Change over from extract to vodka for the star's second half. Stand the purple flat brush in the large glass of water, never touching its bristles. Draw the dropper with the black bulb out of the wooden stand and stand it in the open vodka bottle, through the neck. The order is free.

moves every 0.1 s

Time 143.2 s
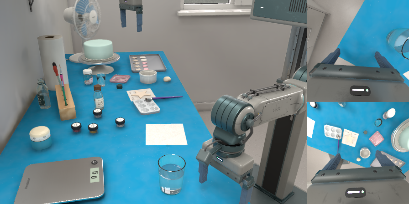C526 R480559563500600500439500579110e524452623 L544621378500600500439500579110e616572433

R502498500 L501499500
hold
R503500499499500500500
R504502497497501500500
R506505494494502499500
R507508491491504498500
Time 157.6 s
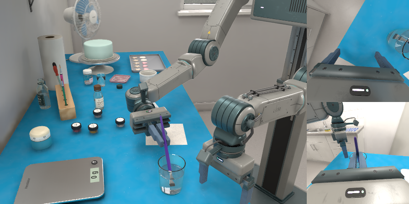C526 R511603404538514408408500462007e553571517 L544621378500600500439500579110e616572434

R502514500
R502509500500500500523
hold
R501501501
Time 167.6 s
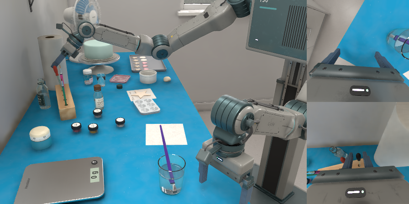C526 R394597545433571476479512597030e513584584 L544621378500600500439500579110e611597430

hold
hold
hold
hold
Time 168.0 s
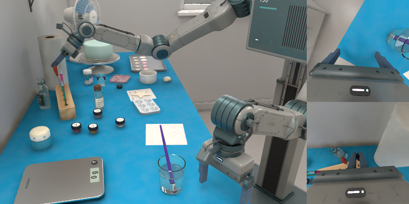C526 R394596545433570476479512597010e513584584 L544621378500600500439500579110e611597430

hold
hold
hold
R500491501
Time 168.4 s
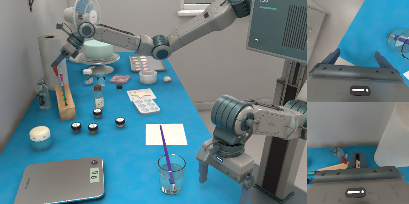C526 R394596545433570476479512597010e513584584 L544621378500600500439500579110e611597430

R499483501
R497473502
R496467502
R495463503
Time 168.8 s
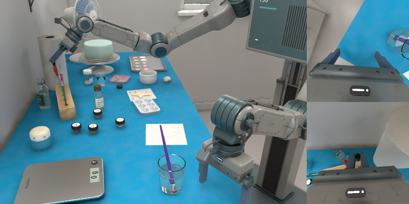C526 R392589546433570476479512597015e512582584 L544621378500600500439500579110e611597430

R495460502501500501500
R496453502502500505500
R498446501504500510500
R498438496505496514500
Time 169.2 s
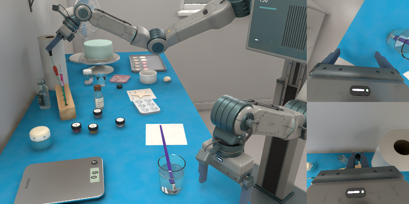C526 R390575546429567478478509597015e509576582 L544621378500600500439500579110e611597430

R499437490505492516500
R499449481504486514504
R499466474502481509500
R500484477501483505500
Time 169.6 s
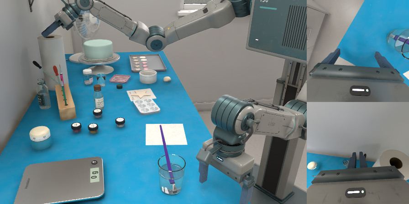C526 R389561541425558470463501593009e507573581 L544621378500600500439500579110e611597430

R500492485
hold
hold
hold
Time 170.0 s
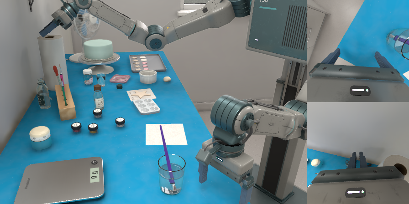C526 R389560538426557465457500590009e506572580 L544621378500600500439500579110e611597430

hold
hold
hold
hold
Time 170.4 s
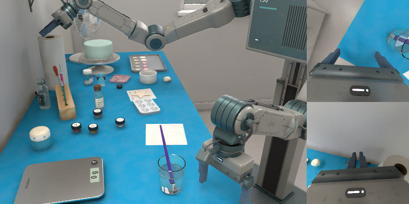C526 R389560538426557465457500590009e506572580 L544621378500600500439500579110e611597430

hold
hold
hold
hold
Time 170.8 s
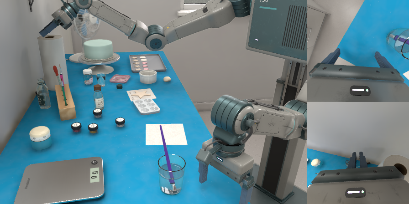C526 R389560538426557465457500590009e506572580 L544621378500600500439500579110e611597430

hold
R502501501501501498513
R503505502502502496500
R504511503503504492500
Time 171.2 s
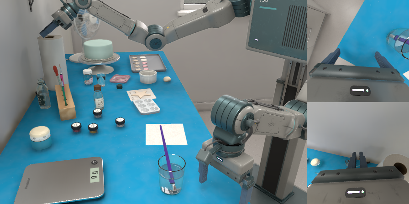C526 R389561538427559466458500591016e506572580 L544621378500600500439500579110e611597430

R505517505504506489500
R505523506505508485500
R506528508506509483500
R506531509507510481500
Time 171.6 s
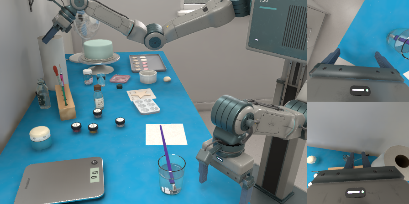C526 R390569540435572475466502594022e505570576 L544621378500600500439500579110e611597430

R507532509507511480500
R508530509507510481500
R508525508506509483500
R507519506505507487500
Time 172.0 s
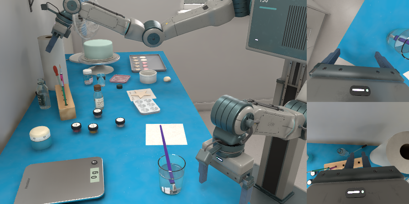C526 R392578543447584485475501597022e503565570 L544621378500600500439500579110e611597430

R506513504504505490500
R504507503
hold
hold
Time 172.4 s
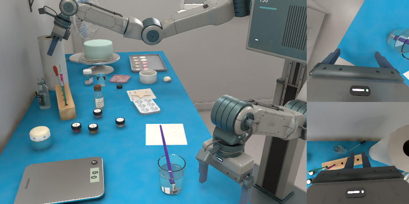C526 R393582544454588490479500598022e503561567 L544621378500600500439500579110e611597430

hold
hold
R503503502499501501478
R505509505497503502500
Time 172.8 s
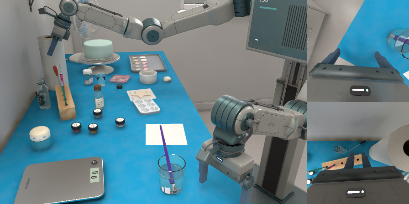C526 R393582544454588490479500598022e503562567 L544621378500600500439500579110e611597430

R507521511495505504500
R510531517493506507500
R512542523491508509500
R514549525489509510500
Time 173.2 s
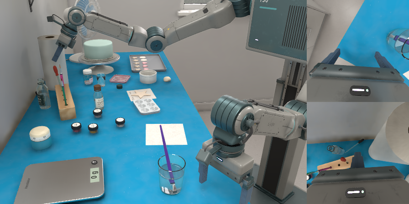C526 R395593549447584488486506599000e507573576 L544621378500600500439500579110e611597430

R512551524489509509500
R509551520490508508500
R504547514493506506500
R500545508495504504500
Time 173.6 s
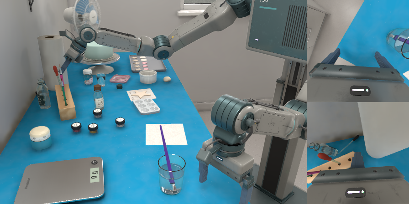C526 R397609555439578484494515599000e515586588 L544621379500600500439500579110e611597430

R495541503
R492539499
R491534498
R492528497
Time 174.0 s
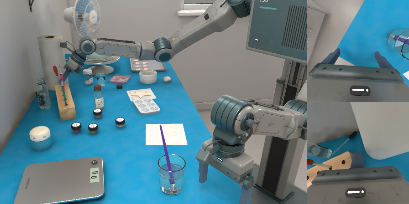C526 R395620556438577484495517598000e516588587 L544621378500600500439500579110e611597430

R493521497
R494515498
R496509498
R499504499
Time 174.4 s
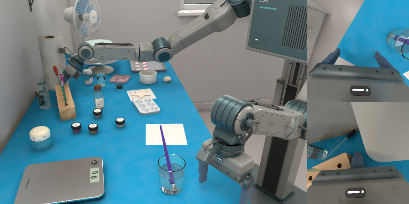C526 R392627555438577484495517598000e515587583 L544621378500600500439500579110e611597430

hold
hold
hold
hold
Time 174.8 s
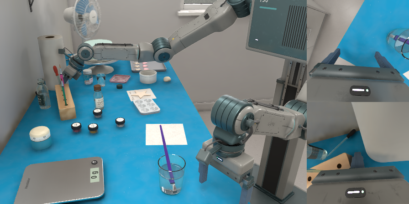C526 R392627555438577484495517598000e515587583 L544621378500600500439500579110e611597430

hold
hold
hold
R502497499
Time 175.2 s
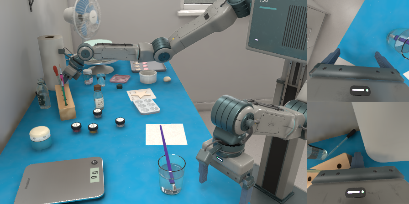C526 R392627555438577484495517598000e515587583 L544621378500600500439500579110e611597430

R503497497
R503497495
R504498494
R504498493
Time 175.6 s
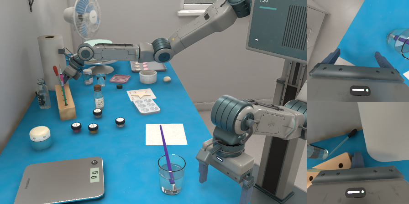C526 R392627553438577484495517598000e515588582 L544621378500600500439500579110e611597430

R505498493
R505498492
R504498492
R504498492
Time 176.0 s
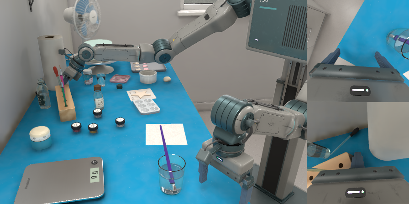C526 R393627551438577484495517598000e516589582 L544621378500600500439500579110e611597430

R504498493
R504498493
R505498493
R505498492
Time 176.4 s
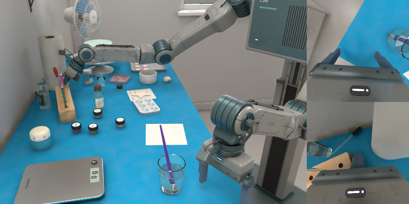C526 R394627549438577484495517598000e516589581 L544621378500600500439500579110e611597430

R505498492
R504498492
R504498492
R504498493
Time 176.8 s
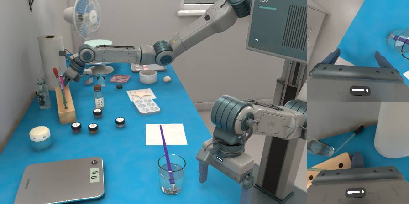C526 R395627547438577484495517598000e517590580 L544621378500600500439500579110e611597430

R504498493
R504498494
hold
hold
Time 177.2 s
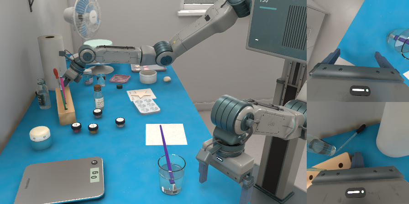C526 R396627545438577484495517598000e517591579 L544621378500600500439500579110e611597430

hold
hold
R501492502 L501494500499500502500
R499485504 L501488499497500504500
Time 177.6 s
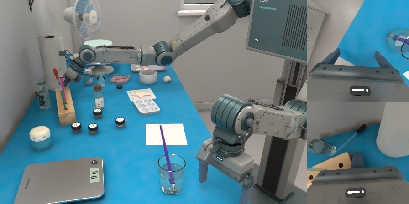C526 R396626545438577484495517598000e517591579 L544621378500600500439500579110e611597430

R496475506501498501500 L500478498494500507500
R493466505502497502500 L499469498492500510500
R487457499503493503500 L498460497490500513500
R481448491505489505500 L497454497488500516500
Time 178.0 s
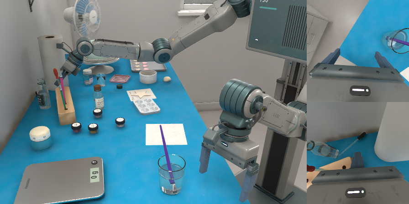C526 R393619546438576483492515598000e515587580 L543613378491599493439500579110e613599431

R476441484507486506500 L497450496487500517500
R474437480508484507500 L497449496487500517500
R475439480508485507500 L498450497487500516500
R477443483507486506500 L498454497489500515500
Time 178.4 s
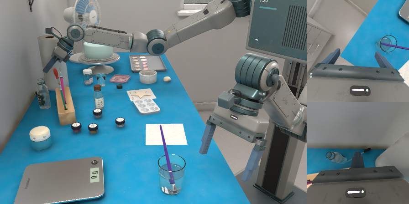C526 R385601541436574479475507597000e508576573 L542598377473594479439500579110e614601432

R483454487505489505500 L499463499491500512500
R488466490504492504500 L500473499493500509500
R494479494502495502500 L500484499
L501492499498500503500
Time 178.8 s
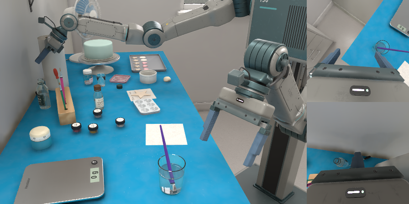C526 R380589537435572475465500594000e504565568 L541588376463588471439500579110e614601432

hold
hold
hold
hold
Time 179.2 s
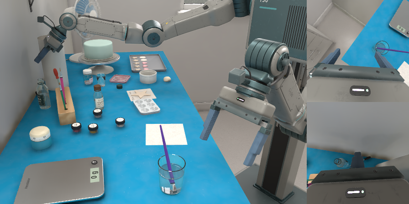C526 R379588537435572475464500593000e503564567 L541588376462588471439500579110e614601432

hold
hold
R503498500 L502498500
hold
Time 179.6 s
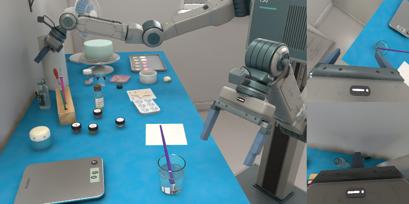C526 R379588537435572475465500593000e503564567 L541588376462588471439500579110e614601432

hold
L502498500
hold
hold
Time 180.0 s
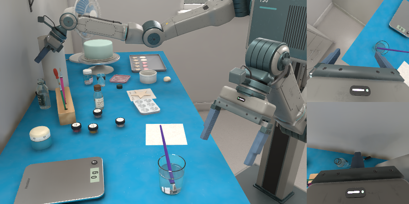C526 R380588537435572475465500594000e503565568 L541587376462588471439500579110e614601432

R502500500 L502500500
R502505500e499503497 L502505500e499505500
R502512500e499511497 L502513500e499513500
R502520500e499520497 L502522500e499522500
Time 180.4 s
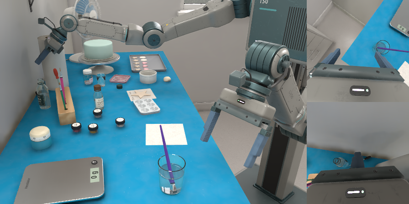C526 R380591537435572475465500594000e504566568 L541590376462588471439500579110e614603432

R502528499e499526497 L501529500e500528500
R502533499e500529497 L501534500e501531501
R502532499e500528497 L501533500e501531501
R502529500e500527497 L501531500e500530501
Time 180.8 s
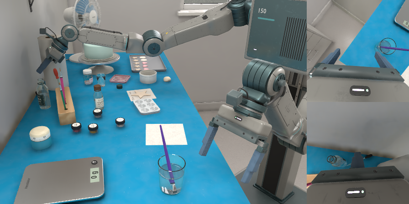C526 R380600537435572475465500594000e504575568 L541599376462588471439500579110e615612433

R502528500e499527497 L502529500e500529500
R502528500e499527497 L502529500e499529500
R502529500e499527497 L502529500e499529500
R502527500e499527497 L501528499e499528499
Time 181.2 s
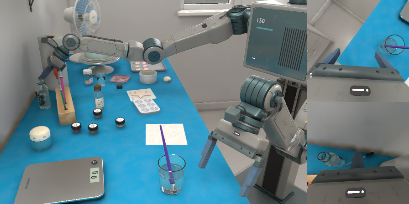C526 R380611537435572475465500594000e504584568 L541610376462588471439500579110e615622433

R502527500e499527498 L501528499e499528500
R502526500e499527498 L501528500e499528500
R502526501e499527498 L502528500e499528500
R502523500e499525498 L502524500e498527499
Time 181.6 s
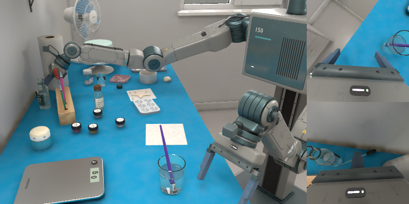C526 R380618537435572475465500594000e504593568 L541618376462588471439500579110e615631433

R502517500e498521497 L501518500e497522498
hold
R502502500
hold
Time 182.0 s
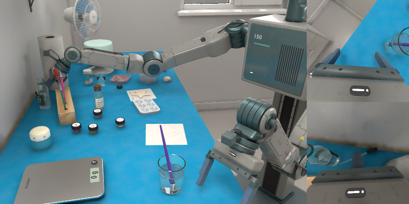C526 R380623537435572475465500594000e503599567 L541622376462588471439500579110e614636432

hold
hold
hold
hold
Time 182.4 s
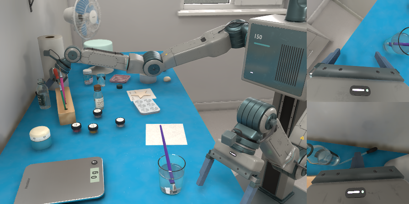C526 R380623537435572475465500594000e503599568 L541622376462588471439500579110e614636432

R501500498
R501501496
R500502495
R500502494501500501500
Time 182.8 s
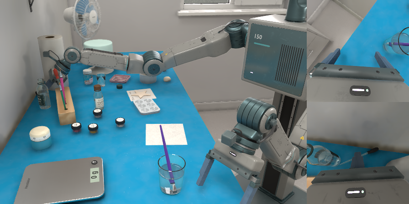C526 R379624536435572475465500593000e503599567 L541622376462588471439500579110e614636432

R499503494
R499503494
R499503495
R499503495
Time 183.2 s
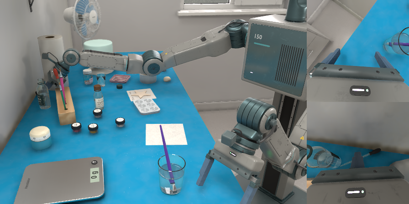C526 R378626534435572476465499593000e503598565 L541622376462588471439500579110e614636432

R499503495
R499503495
R499504495
R499504496
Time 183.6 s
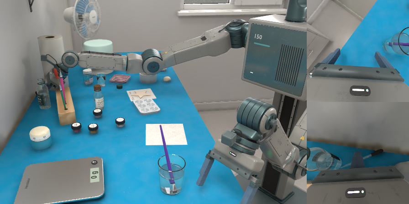C526 R377627533435572476465499594000e503595563 L541622376462588471439500579110e614636432

R499504496
R498504497
R498504498
R500502501501501498500
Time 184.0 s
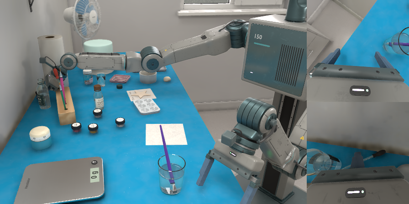C526 R376629532435572476465499593000e502592561 L541622376462588471439500579110e614636432

R504500504501503497500
R507498506502505496500
R509498507502506495500 L502499500
R509498508502506495500
